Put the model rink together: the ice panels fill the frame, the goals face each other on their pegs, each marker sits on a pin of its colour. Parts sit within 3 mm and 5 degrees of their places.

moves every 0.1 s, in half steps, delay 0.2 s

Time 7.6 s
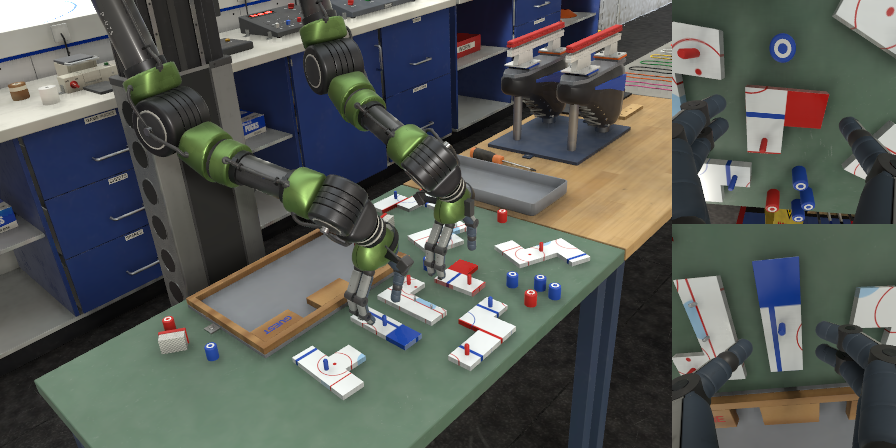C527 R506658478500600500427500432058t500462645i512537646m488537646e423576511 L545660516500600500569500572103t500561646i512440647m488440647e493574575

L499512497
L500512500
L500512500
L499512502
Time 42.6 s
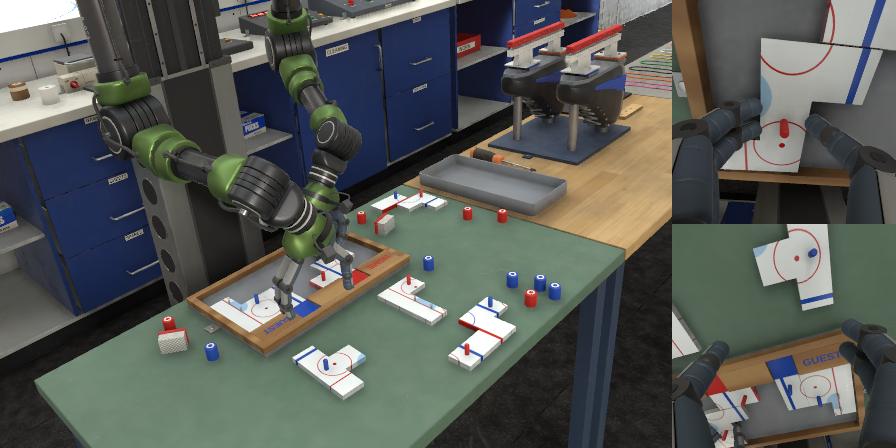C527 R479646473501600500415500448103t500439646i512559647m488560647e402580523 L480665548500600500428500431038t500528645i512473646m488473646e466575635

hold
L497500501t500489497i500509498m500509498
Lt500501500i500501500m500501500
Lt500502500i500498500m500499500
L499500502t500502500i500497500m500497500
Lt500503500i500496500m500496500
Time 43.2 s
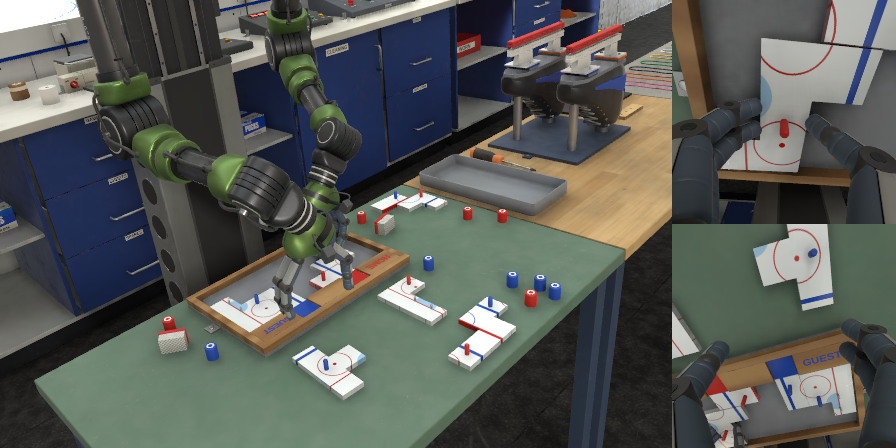C527 R479646473501600500415500448103t500439646i512559647m488560647e402580523 L480665548500600500428500431039t500529645i512472646m488472647e466575635

Lt500503500i500496500m500496500
L499492502
L499484502t500502500
L499470502
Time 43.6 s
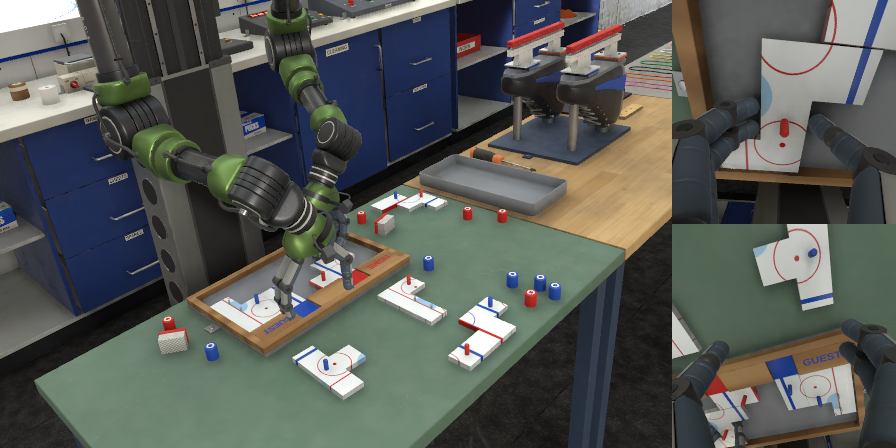C527 R479646473501600500415500448103t500439646i512559647m488560647e402580523 L480665548500600500428500431046t500532645i512469646m488469647e466575635

L497464501m500499500
L497464501
L497472501
L500482500
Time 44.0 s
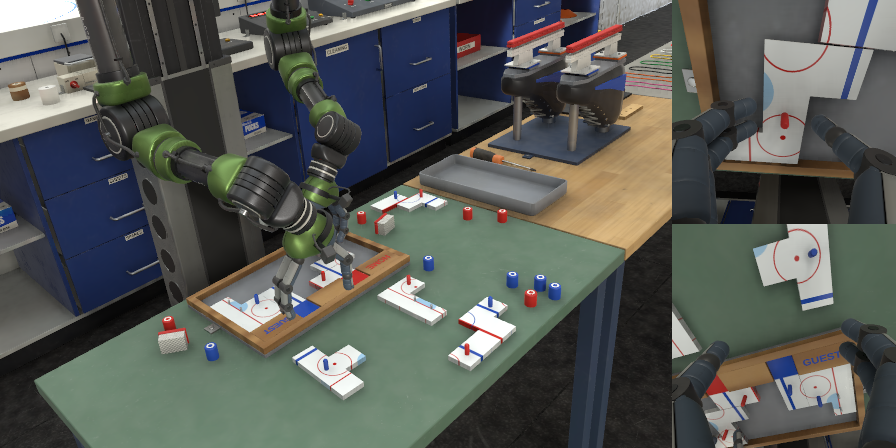C527 R479646473501600500415500448103t500439646i512559647m488560647e402580523 L480661548500600500428500431049t500534645i512467646m488467647e465574636

hold
hold
hold
hold
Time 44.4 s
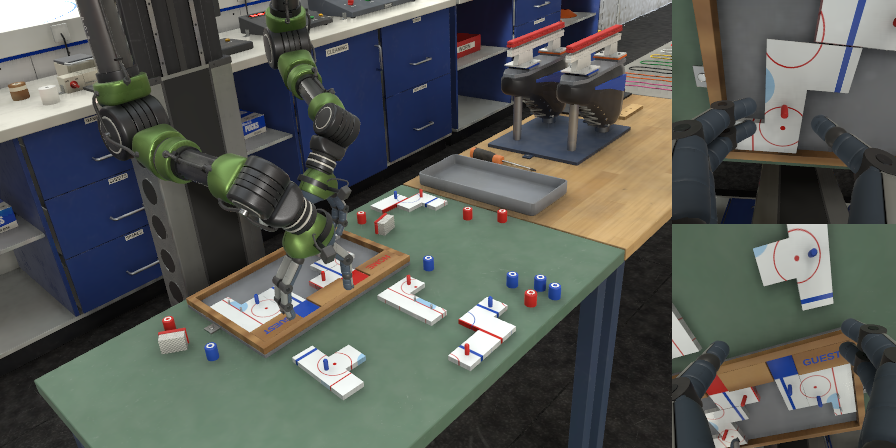C527 R479646473501600500415500448103t500439646i512559647m488560647e402580523 L480657548500600500428500431049t500534645i512467646m488467647e465574637

R505498508 L507492511t500509500i500491500m500492500
R513500516500498500500 L519486522500502500500t500517500i500483500m500483500
R524502526500494500500 L541480543500506500500t500524500i500476500m500476500
R536504535500492500500 L563478560503508499500t500520500i500479500m500479500
R549508546500490500500 L588482572510504497500
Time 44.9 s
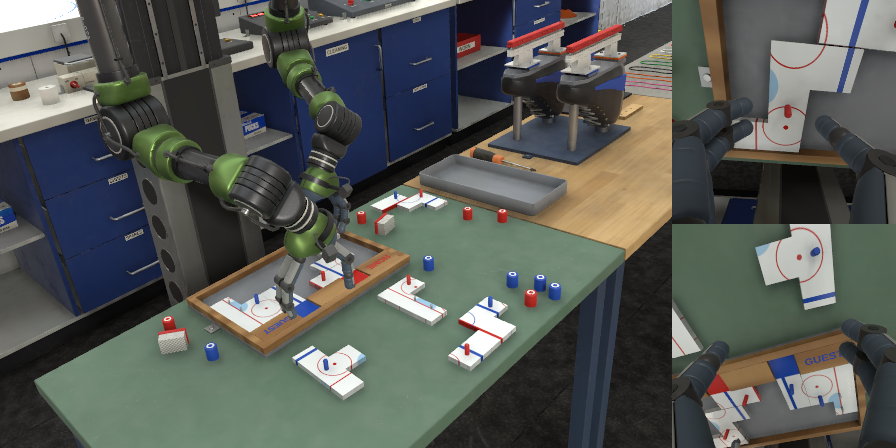C527 R480646474501600500415500448103t500439646i512559647m488560647e402580523 L481656549500600500428500431063t500541646i512461647m488461647e463573638

R560514557500488500500 L610488578517500496500
R570518563500488500500 L623494576518496503500
R576522569500486500500 L629500577513492511500
R578526570501488498500 L621502588501490513500
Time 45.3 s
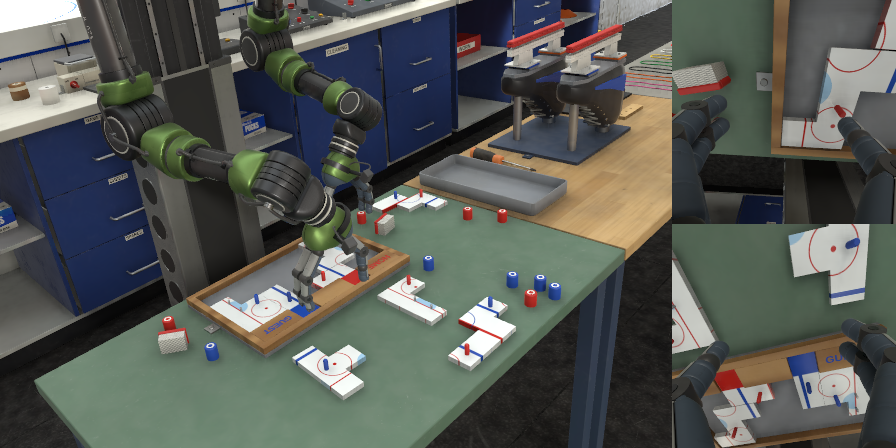C527 R488648481500600499418500443103t500439646i512559647m488560647e405580522 L495653561501600504426503433102t500560646i512440647m488441647e452573632

R580528571501488498500 L605506606489492507500
R574528569501490498500 L591508622487496495500
R569526567501492498500 L584512628489502485500
R557524558501494498500 L580514616495508485500
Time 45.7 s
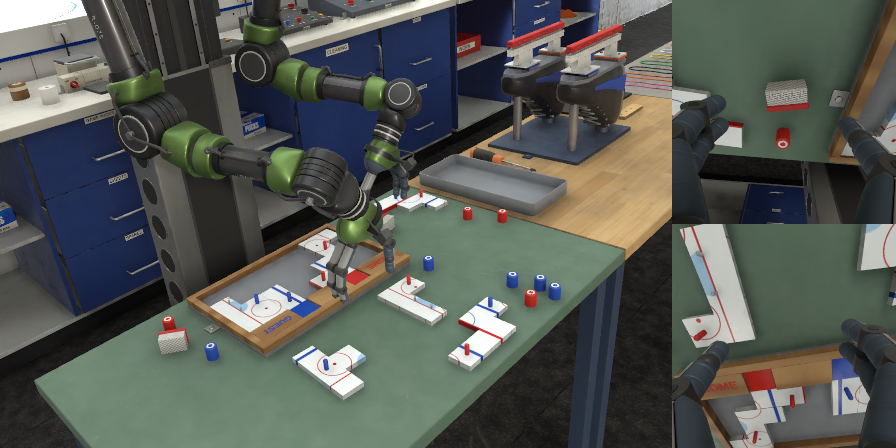C527 R502653492500600499422500437103t500439646i512559647m488560647e412579520 L516654575494600505429500429103t500561646i512440647m488440647e452577613

R551522547501494498500 L577518597500512489500
R537520533 L564520569502512494500
R526516523 L545524545503510497500
R514508514 L523518524
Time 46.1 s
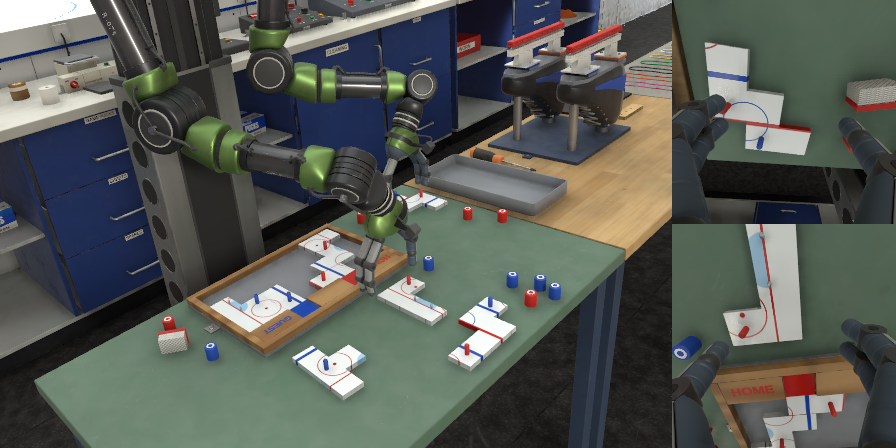C527 R513657503501600500425500433103t500439646i512559647m488560647e421577519 L530656595501600499427500431103t500561646i512440647m488440647e459579603

hold
L501500503
R496498500
hold
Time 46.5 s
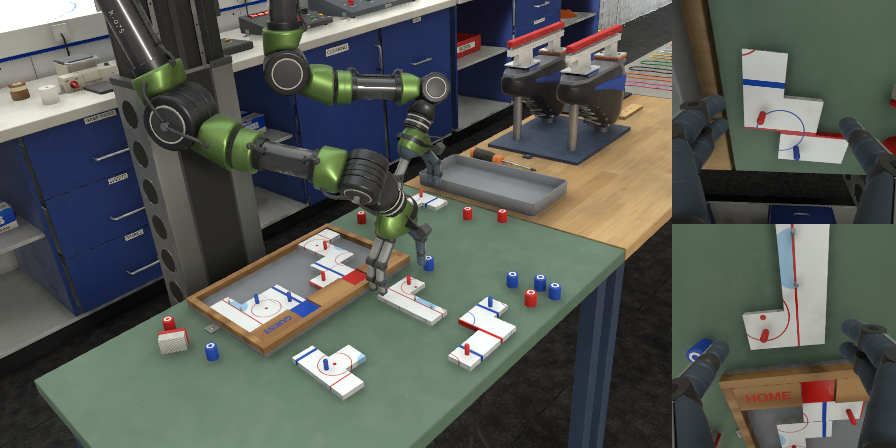C527 R517659506501600500426500433103t500439646i512559647m488560647e425576519 L536659601502600500424501435103t500561646i512440647m488440647e465580603

hold
hold
R498504499
R498508499499498502500 L497498501
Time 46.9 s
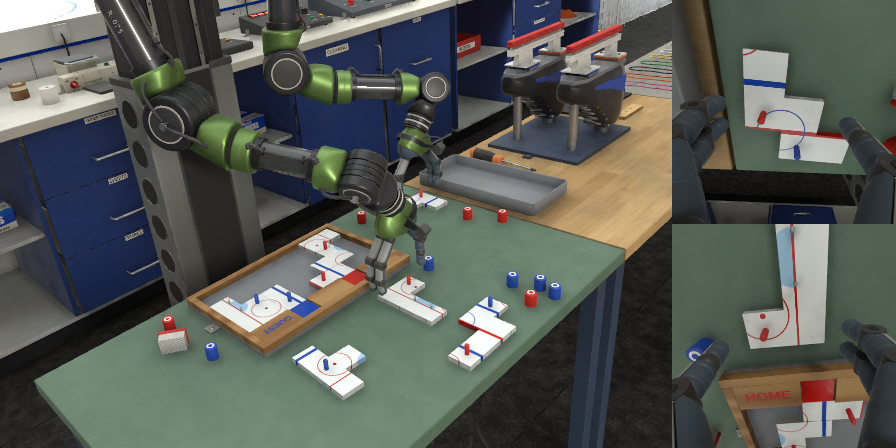C527 R517659506501600500426501433103t500439646i512559647m488560647e425576519 L536659601502600500424502435103t500561646i512440647m488440647e466580603

R498516499
R500520500
R498524499
R498524499
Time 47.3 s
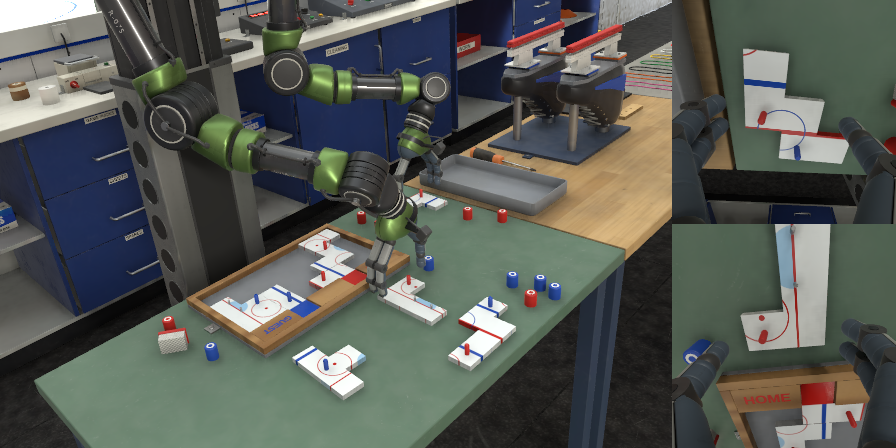C527 R517660506500600500426500432103t500439646i512559647m488560647e426576518 L536659601502600500424502435103t500561646i512440647m488440647e466580603

R498522499
R498520499
R500514500
R497510501
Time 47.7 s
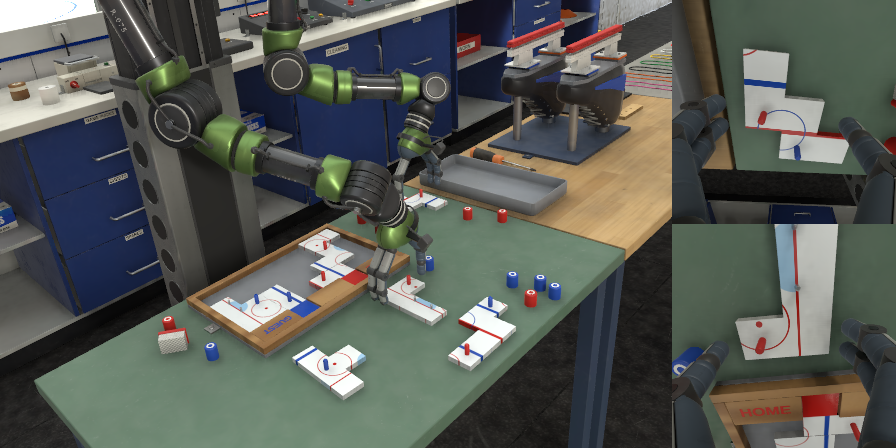C527 R517665506500600500427500432103t500439646i512559647m488560647e428575518 L536659601502600500424502435103t500561646i512440647m488440647e466580603

hold
hold
hold
R498500499t500503500i500497500m500496500
